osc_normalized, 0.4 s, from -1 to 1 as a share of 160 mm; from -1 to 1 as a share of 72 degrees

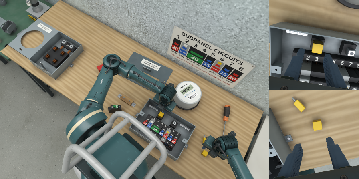R 435 -201 947, 0 0 -100, 19 -98 0, 45. L 410 111 935, -1 0 -100, 22 -98 0, 36. Base. Camera 52 -62 1977, 28 31 -91, 76 -65 1

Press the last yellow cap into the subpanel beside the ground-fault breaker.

[0.091, -0.040, -0.204, -0.003, -0.002, -0.041, 0.19, 0.213, 0.460, 0.102, 0.003, 0.003, -0.284, 0.34, 0.000, 0.000, 0.000]
